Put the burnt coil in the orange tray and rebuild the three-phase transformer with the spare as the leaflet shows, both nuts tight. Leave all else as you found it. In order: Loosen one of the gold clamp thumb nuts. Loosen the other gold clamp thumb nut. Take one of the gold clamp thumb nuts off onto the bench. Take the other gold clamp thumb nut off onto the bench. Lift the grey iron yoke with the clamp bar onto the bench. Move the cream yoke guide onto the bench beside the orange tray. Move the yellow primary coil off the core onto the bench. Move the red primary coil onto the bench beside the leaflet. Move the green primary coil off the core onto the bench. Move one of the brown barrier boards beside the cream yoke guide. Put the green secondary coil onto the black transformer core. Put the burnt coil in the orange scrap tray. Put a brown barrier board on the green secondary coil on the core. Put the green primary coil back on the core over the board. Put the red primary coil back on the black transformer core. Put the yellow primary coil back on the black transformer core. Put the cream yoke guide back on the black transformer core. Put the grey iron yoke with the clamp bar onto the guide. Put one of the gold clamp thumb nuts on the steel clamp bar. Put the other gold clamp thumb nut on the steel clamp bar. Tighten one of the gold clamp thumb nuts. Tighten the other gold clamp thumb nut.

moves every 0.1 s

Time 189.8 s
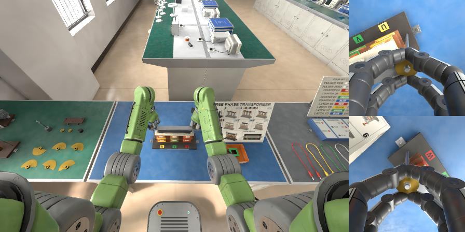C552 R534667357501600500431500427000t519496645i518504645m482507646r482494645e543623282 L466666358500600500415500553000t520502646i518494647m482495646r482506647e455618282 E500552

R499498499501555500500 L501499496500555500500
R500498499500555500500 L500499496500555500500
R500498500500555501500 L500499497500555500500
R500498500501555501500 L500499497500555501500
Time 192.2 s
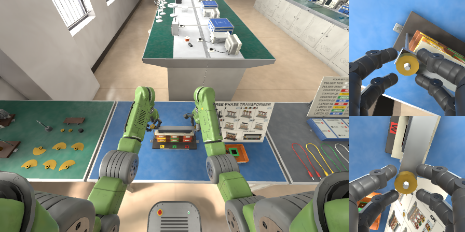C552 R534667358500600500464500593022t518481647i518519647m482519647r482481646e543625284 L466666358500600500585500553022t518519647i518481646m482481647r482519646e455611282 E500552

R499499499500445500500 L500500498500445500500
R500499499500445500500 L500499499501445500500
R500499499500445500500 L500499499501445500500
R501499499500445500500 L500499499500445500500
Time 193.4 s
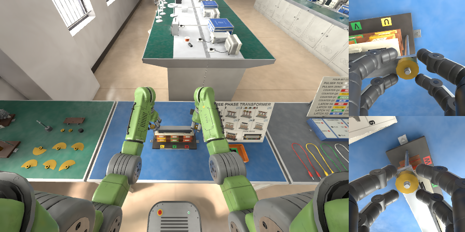C552 R534667358500600500473500404022t518481647i518519647m482519647r482481646e543615282 L466666358500600500400500507022t518519647i518481646m482481647r482519646e456622284 E500552

R500499499500445500500 L500499499501445500500
R500499498500445500500 L500499499501445500500
R500499498501445500500 L500500498500445499500
R500499499501445500500e500490500 L500499499500445499500
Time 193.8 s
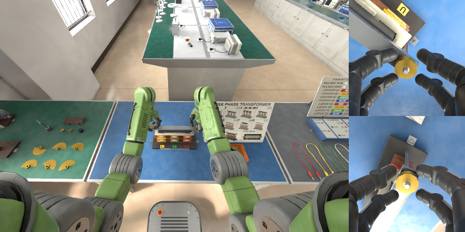C552 R534666358500600500544500410022t518481647i518519647m482519647r482481646e543612281 L466666358500600500421500439022t518519647i518481646m482481647r482519646e456625284 E500552

R500500499500445500500 L500499499500445500500
R500499499500445500500 L500499499500445500500
R500499499500445500500 L500500499500445500500e500502501
R500499499500445499500t500505500i500495500m500495500r500504500 L500499499500445500500t500495500i500504500m500505500r500495500
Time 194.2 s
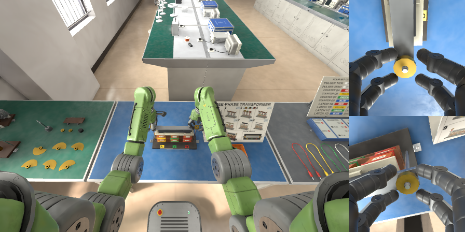C552 R534667358500600500598500483022t518481647i518519647m482519647r482481646e543607281 L466666358500600500502500400022t518519647i518481646m482481647r482519646e456627285 E500552

R500499498500445500500e500495501 L500499498501445500500
R500499498500458500500t500505500i500495500m500495500r500504500 L500499498501457500500t500495500i500504500m500505500e500504502
R501499499500480500500t500505500i500495500m500494500r500505500 L500499499500479500500t500495500i500505500m500505500r500495500
Rt500505500i500495500m500495500 Lt500495500i500502500m500505500r500495500
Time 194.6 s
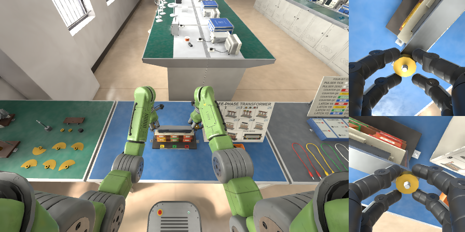C552 R534666358500600500592500539012t518486647i518514647m482514647r482485646e543604281 L467666358500600500558500418014t518514647i518484647m482486647r482515646e456628286 E500552

Rt500505500i500495500m500494500r500505500 Lt500495500i500499500m500505500r500495500
Rt500499500i500495500m500499500r500505500 Lt500495500m500505500r500495500
Rt500499500i500495500r500501500 Lt500497500m500500499r500495500
R500500498500512500500t500502499i500498499m500496498r500502499 L500499498500513500500t500500499r500495500
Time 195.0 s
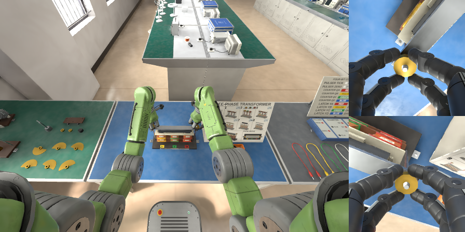C552 R534666358500600500591500541005t518488647i518509647m482512648r482489647e543604281 L466666358500600500559500419008t518508647i518484647m482489647r482509647e456628286 E500552

R499500498500534500500t500508497i500493496m500490496r500507496 L500499498500534500500t500497499i500503499m500505498r500498499
R499500499500550500500t500512495i500487493m500484493r500514494 L500499499500549500500t500493497i500510497m500511496r500493496
R500499499501554500500t500511496i500487494m500484493r500514494 L500499499500554500500t500489495i500515494m500516493r500488493
R500498499501554500500t500509496i500486493m500484493r500513494 L500499499500555500500t500489495i500515494m500516493r500486493
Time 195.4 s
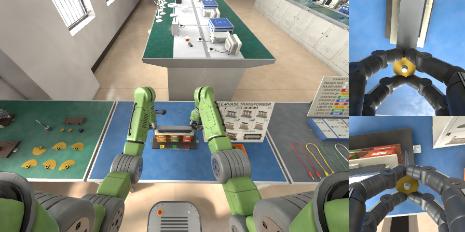C552 R534666358500600500598500478000t519495645i518505645m482508646r482493645e543608281 L466666358500600500498500400000t519504645i518488645m482493646r482505645e456626285 E500552

R500498499500555500500r500513494 L501499499500555500500m500516493
R500498499500555500500t499507497 L501498498500555500500e500489499
R500498499501555500500m500485493 L502498498500555500500
R500498499501555500500i500487494 L502498497500555500500
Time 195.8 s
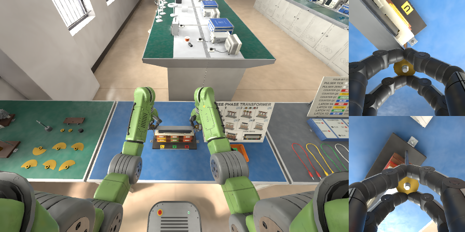C552 R534667357500600500558499419000t519496645i518504645m482507646r482494645e543612281 L466666358500600500432500426000t520502645i518489645m482495645r482504645e456623283 E500552

R500498499501555500500 L502498497500555500500
R500498499501555500500 L503498497499555500500
R500497499501554500500 L502498496499555500500
R500497499500554500500 L502498496500555500500
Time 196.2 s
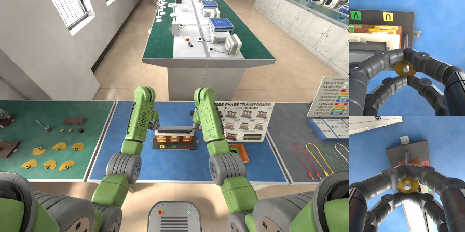C552 R534667357501600500470500405000t519496645i518504645m482507646r482494645e543616281 L466666358500600500401500511000t520501644i518491645m482497645r482505645e456620283 E500552

R499498499500555501500 L502498495500554500500
R500498499501555500500t499508496r500513494 L501498495500554500500e500488499
R500497499501555500500 L501499496500555500500
R500497499501555500500 L500499496500555500500
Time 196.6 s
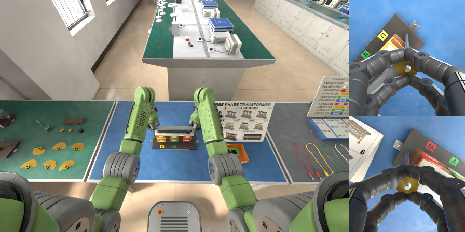C552 R534667357500600500409500458000t519496645i518504645m482506646r482494645e543620281 L466666358500600501440499580000t520501644i518492644m482498644r482507646e455616282 E500552

R500497500501555500500 L500498496499555500500
R500497500500554500500 L500498496499555501500
R500497499500554500500 L500499497500555500500
R500498499501555500500 L500500497500554500500
